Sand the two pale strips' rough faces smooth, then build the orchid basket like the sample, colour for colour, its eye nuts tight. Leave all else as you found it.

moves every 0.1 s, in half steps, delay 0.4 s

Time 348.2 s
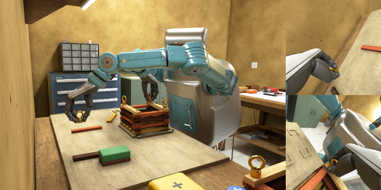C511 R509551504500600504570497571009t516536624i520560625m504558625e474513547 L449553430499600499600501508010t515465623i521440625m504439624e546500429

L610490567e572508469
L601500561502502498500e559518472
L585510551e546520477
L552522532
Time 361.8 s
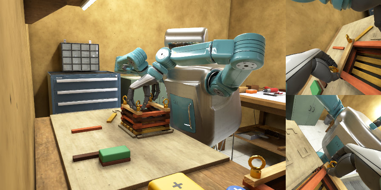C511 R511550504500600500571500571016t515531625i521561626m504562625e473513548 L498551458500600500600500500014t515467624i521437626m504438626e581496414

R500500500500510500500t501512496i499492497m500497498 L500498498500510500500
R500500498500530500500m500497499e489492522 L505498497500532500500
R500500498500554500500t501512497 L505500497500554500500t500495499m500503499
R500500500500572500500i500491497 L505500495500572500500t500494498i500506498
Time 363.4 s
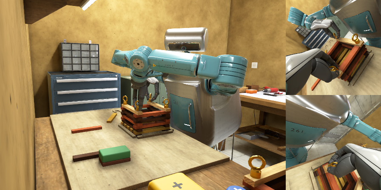C511 R511551505499600500580501440009t515534624i522557625m504560625e465502583 L498551457499600501515501401009t516463622i521439624m504438625e566512413

R503498497500550498500t501504499i499498499m500498499e529464496 L502498502500550500500t499497499i500502499m500502499
R503496497500526500500t501501500i500500501m500499500 L502498500498524500500t500498499i500499499m500499500
R500496498500496500500t501500500i500501500m500501500e480524500 L500498500498494500500t500499499i500497500m500498500
R500498502500464500500t500499500i501502500m500502500e452560506 L500498498500464500500t500500499i500497500m500498500
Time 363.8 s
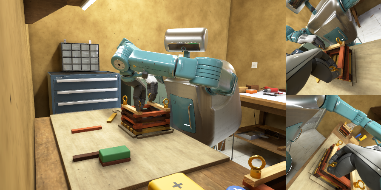C511 R512551505499600500532500405009t515535624i522557625m504560625e475483590 L497551457500600501456501410010t516464623i521440624m504439624e550513420

R497500503500440500500t500499500i500503500m500502500 L498500498500440500500t500501500i500497501m500498500e546494469
R495502503500424500500t500498500i500503500m500503500 L501500496500422500500t500501500i500497500m500497500
R496502501500412500500t500492500i500510500m500507500 L503500497500412500500t500508501i500492501m500493500
R496502499500406500500t500491500i500511500m500508500 L504500499500406500500t500509501i500491500e584490461
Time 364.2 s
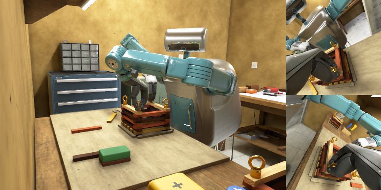C511 R512550504500600500513500401011t515533624i521557625m504561626e477480590 L498550457500600500440500420012t516466623i521440624m504437625e546513423

R498500500502402500500 L504500501500404500500t499509501
R498500498502400500500e493550421 L505498503502402500500i500498501
R497502497500400500500 L503500503502402500500i500500501
R498502498500402500500e513528413 L503500503500402500500
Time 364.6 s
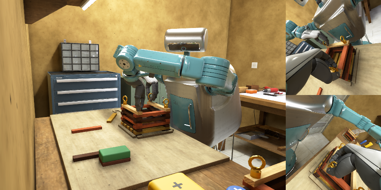C511 R511550505500600500560500420019t515530624i522562625m504565626e466499588 L498550456500600500488500401020t516468623i521434625m504433625e558513416

R498502498500402500500 L503500507500402500500e551466501
R500500498500406502500e531502415 L500498508502406500500
R502502498500412502500t500503500i499498500m500496500e535492424 L498498508502412500500t500498501i500504500m500502501
R502502500500422502500t500509500i499492500m500491500 L497500505502420500500t500492501i500509500m500507501
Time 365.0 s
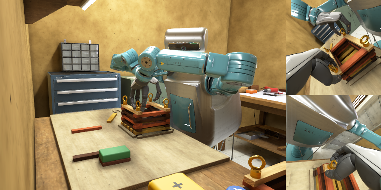C511 R511550504500600500598500480033t515523624i522571625m504571626e463511572 L498551457500600500556500417033t515477624i521428626m504429625e575509410

R502502502500434502500t500512500i500489500m500487500 L493500503500434500500t500488500i500513500m500512500
R502500502500460502500t500510500i500489500m500494499 L496500501500460500500t500497499i500503499m500502499
Rt500498500i500495500m501495499 L498500502t500495498i500504498m500502499
R502500500t500502499i500500499m501499500 Lt501492497i499506497m501502498e502494502
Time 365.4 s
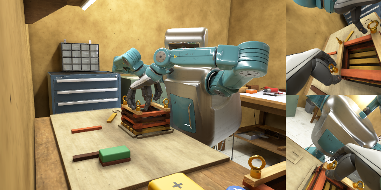C511 R511550504501600500589499546032t515523624i521571625m504570626e469513555 L499551458501600500596499470032t515477624i521429626m504430625e583501412

Rt500508497i500498498m500497499 Lt501488497i499508498m501504499
Rt501514496i500494498m500496499 Lt501491497
R500500500500504500500t501516495i499493498m500496498 L502498498500504500500t500494498m500503499
R500498500500524500500t501514496i499493498e492492517 L504500499500522500500t500493498m500504499
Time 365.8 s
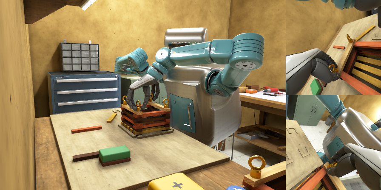C511 R511550504500600500570500572014t515530625i521560626m504559625e473514548 L498551458500600500600500502017t515468624i521438625m504436625e580496414

R500498500500546500500 L505500497500544500500t500492498i500508498
R500498500500566502500 L507500495500564500500
R500500498500578500500t503513496i500492497e472488563 L505500495500578500500i500509497
R500498500500584500500 L505500495500584500500m500505498
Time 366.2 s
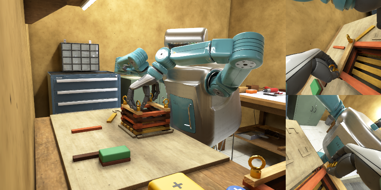C511 R511551504500600500571500571011t515532624i521559625m504556624e472514548 L498551459500600500600500500011t516464623i521439625m504437625e581496414

R500498500500586500500 L503500495500586500500
R500498500500584500500e481482578 L501500494502586500500e460528497
R500498500498584502500 L501500494502586500500t499493498i499510497m501507498
R502498500498586502500 L501500494500586500500
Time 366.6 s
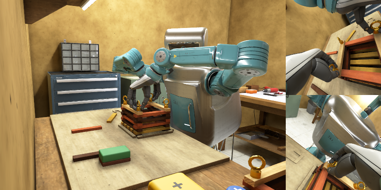C511 R511551504500600500594500534010t514533624i521559625m504557624e468512558 L498551458500600500591500459010t516463623i521439625m504437625e582502411

R502498502498586500500e506452573 L499500496500586500500
R502500502500584500500 L499500496500586500500i499508497m500507497
R502498500500584500500 L499500496500586500500e421504532
R502498500500584500500t504512496m500496498 L498500498500586500500
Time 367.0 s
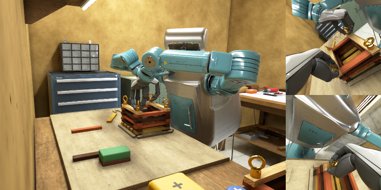C511 R511551504499600501596501473010t514533624i521559625m504557624e464508573 L499551457500600500551500414008t517462623i522440625m504437625e575509411

R502498500498582502500 L498498500500584500500
R502498498500572502500 L500498500500574500500e440498538
R503496497500558502500t503509498i499493498m500497499e542442497 L500498502500558500500t499493498i499505499m501505499
R503496497500536502500t501503499i500498499m500499500e513480495 L500496502498534500500t500498499i500501500m500501500
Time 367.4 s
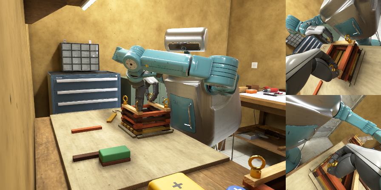C511 R511551504500600501563501422010t514533624i521559625m504557624e466497587 L498551457500600500491500400007t516462623i521442624m503438625e560512415

R500494498498510500500t499500500i500501500m500501500e490514498 L500496502498508500500t500500499i500498500m500499500
R498496500500476500500t499500500i500502500m500502500 L500498500500476500500t499500500i500498500m500498500
R497498503502448500500t500500499i500502500m500503500 L500498498500448500500t499501500i500497500m500498500
R497500503502428500500t500499499i500502500m500504500 L501500496500428500500t499502500i500497500m500497500
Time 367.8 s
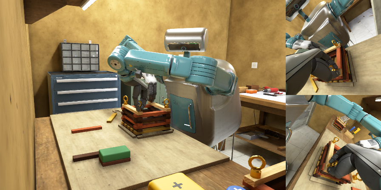C511 R511551504500600501515501401010t515533624i521559625m504556624e477481590 L498551457500600501442500419007t516463623i521443624m504439625e548512422

R495500503500418500500t500495500i500505500m500508501 L501500496500416500500t500506500i500494500m500494499e570494460
R496502501500408500500t500492501i500509500m500511501 L502500498500408500500t499511500i500489500m500491499
R498502500500402500500t501493501i499510500 L504498501500404500500i500488500m501492499
R498502498502400500500i500505500 L504500501502402500500t499507501i500493501m501497500e586486472
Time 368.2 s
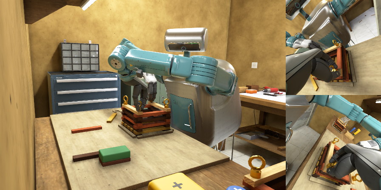C511 R511550504499600500528501404014t514531624i521562625m504558624e471488590 L498550457500600500453500412012t516465624i521440625m503436626e550512421

R498500498500402500500i500501500m500502500 L503500503502402500500i500499501m500501501
R498500498500402500500i500498500e512528410 L505500505502402500500m500503501
R498500498500402500500 L503500507500402500500i500502500m500502500
R500502498500404502500e529504414 L501500506502404500500e541458509
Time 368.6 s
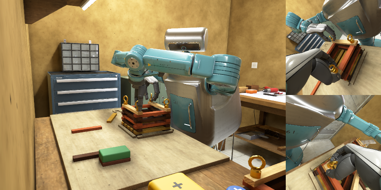C511 R511550505500600500580500440031t514524624i521571625m504569625e463506582 L499550456500600499516499401031t515474624i521429625m504427625e566511413

R502502500500408502500t500501500i500501500e533494423 L499498506502408500500t500499500i500501500m500501500
R503502503502416502500t500506500i500495500m500494500 L497498505502416500500t500493500i500507500m500506500
R503502503502428502500t500512500i500489500m500488500e530498445 L493502505500426500500t500488500i500512500m500512500e484470515
R502500502500450502500t500512500i500489500m500488500 L493502503500448500500t500488500i500512500m500512500
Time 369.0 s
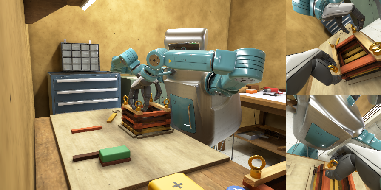C511 R510550504501600500600499508034t515523624i521572625m504571625e465514564 L499551457501600499577499436034t515477625i521428626m504428626e581506410

R500500502500478502500t500504500i500493500m500495500 Lt501496499i500503499m500501499e489498502
R500500500t500499500i500495500 L500498500t501495498i499503498m500499499
Rt500504498i500499499m501498499 Lt501491496i499506497m500501498
Rt501510497i500496498m501496498 Lt500496498i500503498m500501499
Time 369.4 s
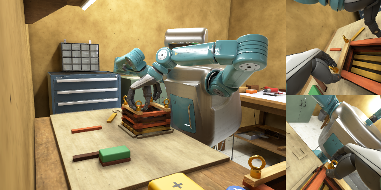C511 R511551504501600500577499564023t515528625i521567625m504565625e471514550 L498551458501600500600499492022t515471625i521435626m504435626e582497414

R500500500500514500500t501513496i499494497m500495498 L500498498500514502500t500499500i500504499m500502500
R500500500500536500500t500507498i500497499m500497499 L502498498500534502500t500497500i500505499
R498500500500558500500t500507498i500497499m500496499e476496546 L505498497500556500500t500495499m500503500
R498500500500574500500t501508498 L505500495500574498500t500494498i499507498m500503499
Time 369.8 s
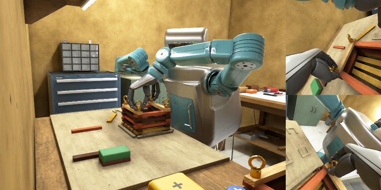C511 R511550504500600500570500571013t515532624i521559625m504560625e473514548 L498551459500600500600500502012t516464623i521438625m504437625e580497414

R500500500500582500500t501509498i499496499m500495498e470492573 L503500495500584500500t500493497i499508497
R500500500500586500500t502510497i499495498m500494497 L501500494500586500500t500496499i499508498
R500500500500586500500t502511497i499493498m501493497e478482581 L501500494500584500500t500495498m501504498
R500500500498586500500t502511496 L501500496500584500500t500494498i499510497
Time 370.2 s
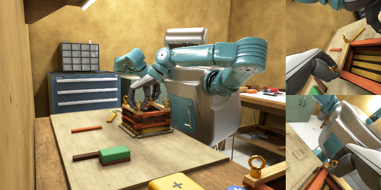C511 R511551505500600500585500553010t515534624i521559624m504561626e470514553 L498551458500600500598500479011t516464623i521438625m504438625e583500412

R500500500498586502500 L501500496500586498500t499493497e441518509
R500500500498586500500 L499500496500586498500t499493498
R500500500498586500500e509450570 L499500496500586500500
R502500500500586500500 L498500498500586500500
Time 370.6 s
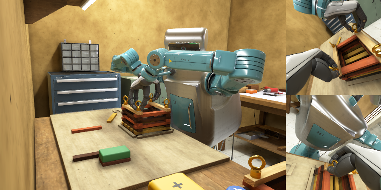C511 R511551505500600501600500495010t515535624i521559624m504561625e464511568 L498551457500600500568500427010t516463623i521437626m504438625e578508410

R502498500500586500500e535418547 L498500498498586500500e423500534
R502498498498584500500 L498500500498586500500
R502498498498578500500 L498498500498578500500
R503500497500566500500t501510497e551426501 L500498502500564500500i500508497
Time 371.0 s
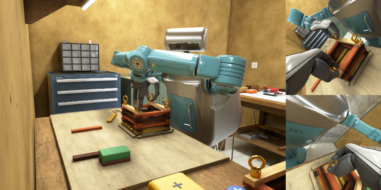C511 R511551505500600500578500437010t515535624i521559625m504561625e464503583 L498551457499600500513500401010t516463623i521438625m504438625e565512413

R503498497500544500500t500505499i500497499m500497499e528462494 L502498502500542500500t500496499i500504499m500502499
R502496498t500501500i500501500m500501500e505494497 L502496502500520500500t500499500i500499500m500499500
R500496500500490500500t500500499i500502500e475532503 L500496500498490500500t500500499i500498500m500498500
R500498502500460500500t501499499i500503500m500502500 L498498498498458500500t500500499i500497500m500498500e527494481
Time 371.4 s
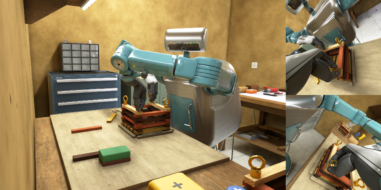C511 R512551505500600500529500404010t515535624i521559625m504561625e473486591 L497551457500600500454500411010t515463623i521439625m504438625e550513420

R497500503500436500500t501499500i500503500m500502500 L499500496500434500500t500501499i500497500m500498500
R495502503500420500500t500497500i500503500m500504500 L503500497500420500500t500503500i500497500m500497500e566496459
R496502501500410500500t500491501i500509501m500509500 L503500497500410500500t500510501i500492500m500491500
R496502499500404500500m500507500 L502500498502406500500t500510501i500491500m500491500e584494461
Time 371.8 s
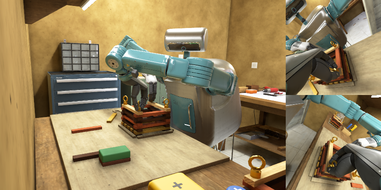C511 R512550504500600500513500401013t515533624i521560625m504562626e475483590 L498550457500600500440500420013t515466624i521438625m504437625e546513423

R496502499500402500500t500493500 L504500501502402500500t500508501i500495500m500496500
R497500497500400502500e495548419 L505500503502402500500i500499500m500501500e584484480
R498500498500400502500t500498500i500501500 L505500505500402500500i500501500
R499500496502402502500e518520408 L503498505500402500500t500501500
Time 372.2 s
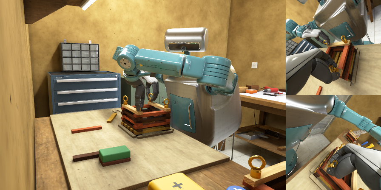C511 R511550505500600500563500422022t515529624i521565625m504567626e465501587 L498550456500600499492499400022t515469623i521433625m504432625e559512415

R498502498502404500500 L501500504502404500500
R500502498500406502500e532498419 L501500506502406500500
R500504498500412502500t500504500i500495500m500495500 L498502508502412500500t500496500i500503500m500503500
R502502500500424502500t500510500i500489500m500489500e532492439 L496500507502422502500t500491500i500508500m500509500
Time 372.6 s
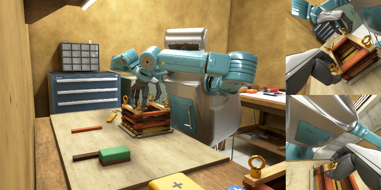C511 R511550505500600500599500483033t515523624i521571626m504571626e463513571 L499550457500600499559499419034t515477624i521428625m504428625e576509410

R502502500500440502500t500512500i500488500m500487500 L495500503502438502500t500489500i500511500m500512500e487462520
R500500502500468502500t500510500i500493499m500494499 L496498501500466500500t500490500i500511500m500510500
R500498502500490502500t500504500i500496499m500496499 Lt500497499i500501499m500500499
R502500500t500502499i500497499 L500500500500498500500t501496498i500502499m501500499
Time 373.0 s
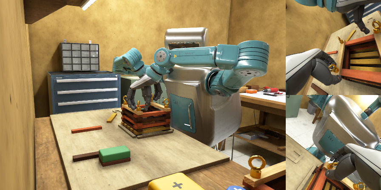C511 R511551504500600500587500549032t515523624i521570626m504570626e469514554 L499551458500600500597500474032t515477624i521429625m504429625e583501412

Rt501507497i500495499m500497499 Lt501492497i499504498m501502498
Rt501512495i499492497m500496498 Lt501495498i500503499m500502499
Rt501513496 Lt500497499
Rt501513496i499492497 Lt500496499
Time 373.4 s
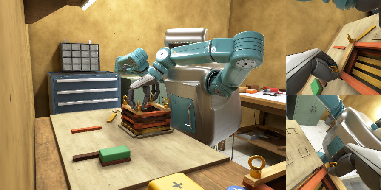C511 R511551504500600500570500571012t515532625i521559625m504559625e472514548 L498550459500600500600500502013t515466624i521439625m504439626e581495415

R500498500500516500500 L502498500500516500500
R498498500500538500500 L504500499500538500500t500494498i499504499m500503499
R498498498500560500500 L505500497500560500500t500495499
R498498500500576500500e473490558 L505500495500576500500t500495499
R498498500500584500500 L503500495500584500500t500494499i500507498m501504499
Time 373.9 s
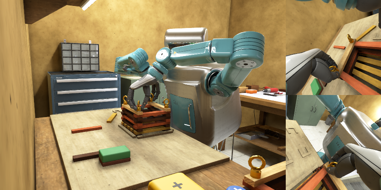C511 R511551504499600500570500571010t516533624i521558625m504557625e472514548 L498551458500600500600500502012t516465623i521439624m504438625e581495415

R500498500500586500500 L501500494500586500500t499493498i500509498m501505499
R500500500500584500500e478484579 L501500494500586498500i500509497
R500498500498584500500 L501500496500586498500t499493497m500505498
R500498500498586500500e493466580 L499502496500586500500e438516511
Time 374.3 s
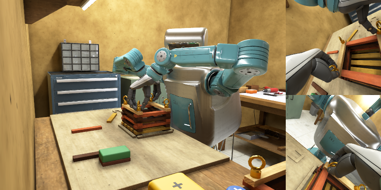C511 R511551504499600501592500539009t514534624i521558625m504558625e468513556 L498551458500600500593500464011t516463623i521437625m504438625e583502411

R500498502500586500500 L499500496500586500500
R500498502500586500500 L497500495500584500500
R502498500500584500500e522434558 L497500495500584500500t498494498m501505498
R502498500498584502500t503511496m500495498 L497500497500586500500
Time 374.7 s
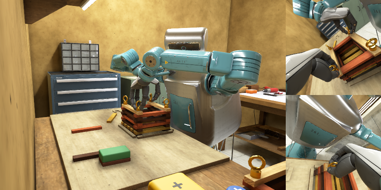C511 R511551505499600501598501478009t514534624i521558625m504558625e464510572 L498550457500600500554500416010t516463623i522439625m504438625e575509410

R502498498500584502500 L498500500498586500500e423500542
R504498499500576500500 L498498502498576500500
R504498499498564500500t503510497i500493498e547434502 L500498502498564500500t498496499i499505499m500504498
R502496498498542500500t501505499i500497499m500498499 L502498502500542500500t499498499i500502499m500502499
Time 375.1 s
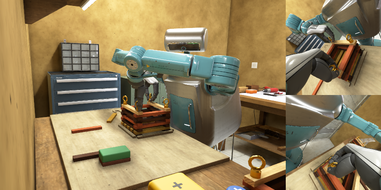C511 R511551505500600501566501425009t514534624i521558625m504559625e465499586 L498551457500600501496501400009t517462623i522439625m504438625e561512415

R500496498500518500500t499500500i500501500m500501500 L500496502t500499500i500499500m500499500
R498496500502486500500t500499500 L500496498498484500500t500500499i500498500
R497496503500456500500t500499500i500502500m500502500 L498498498498456500500t500500499i500498500m500498500e531496478
R495498503500434500500t500499500i500502500m500502500 L501502496500434500500t500501500i500497500m500498500
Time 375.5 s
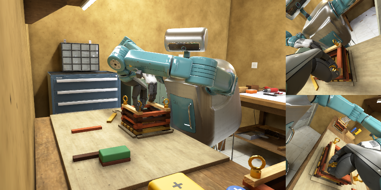C511 R512551505500600501518501402009t514534623i521557625m504559625e475482590 L498551457500600501444501417009t516463623i521440624m504438625e547512422

R495502503500420500500t500496500i500503500m500504500 L501502496500418500500t500504500i500496500m500497499e566494459
R496502501502410500500t500490500i499510499m500510499 L503500497500410500500t500510501i500491500m500492499
R496500499500404500500t501492500i499512499m501509500 L504500501502404500500t499510501i500490500m501493499
R498500498500402500500i500508499e483564429 L504500501502402500500t499508501i499492501m500495500e589488468
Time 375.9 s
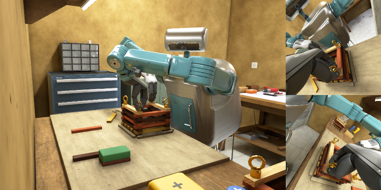C511 R512550505500600501524501403013t514532624i521560625m503561625e473485591 L498550457500600500449500414013t516465623i522438624m504436626e549512422

R498500498500400500500i500502500 L504500501502402500500i499499501m500500501
R498500498500400500500t500499501i500499501e507534411 L505498505500402500500i500503501
R498502498500402500500 L503500505500402500500t500502500i500503500
R498502498500404502500e526514411 L501500506502404500500e548460506
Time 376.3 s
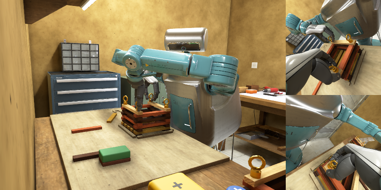C511 R511550505500600501577501436030t514524624i521570625m504569625e464504584 L498551456500600500511500401029t516473624i522429625m504429625e564511413

R500502498500406502500 L501500506502408500500
R502502498500414502500t500505500i500495500m500495500 L499500506502414500500t500496500i500505500m500505500
R502502500500424502500t500511500i500490500m500490500e531498441 L495500505500422500500t500490500i500511500m500510500
R502502502500442502500t500513500i500487500m500488500e525484462 L495500505500440500500t500489501i500512500m500513500e479480512
